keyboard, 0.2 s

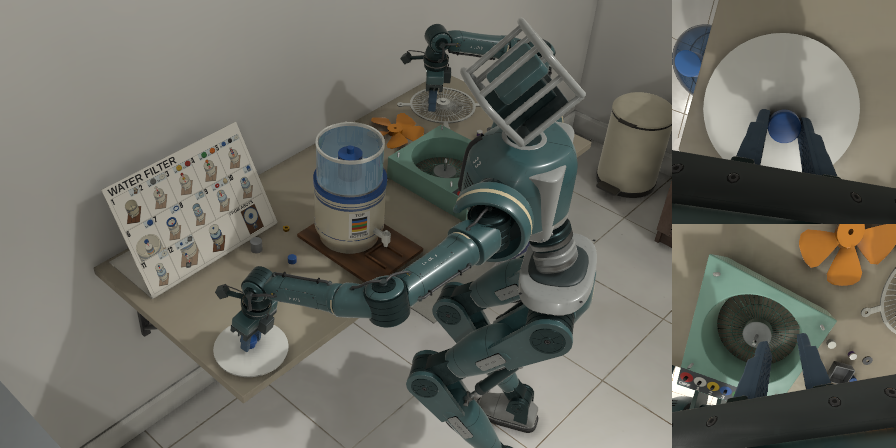R 281 1372 2162, 0 100 0, 9 0 100, 29. L -191 1543 1405, -15 98 11, 57 0 82, 31. Base. Camera 2297, 0 64 76, 100 0 0

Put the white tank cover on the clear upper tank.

L> x6
